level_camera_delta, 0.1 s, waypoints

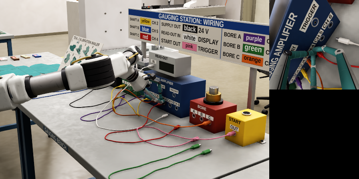R 120 546 1668, 63 67 40, -56 75 -36, 0, tips 0 3 193, 7 -2 197, -7 1 198. Base. Camera 1447, 0 28 96, 100 1 0

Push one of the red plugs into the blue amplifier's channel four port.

R493505493500500500500t500486507i500506503m499504502 B500500500
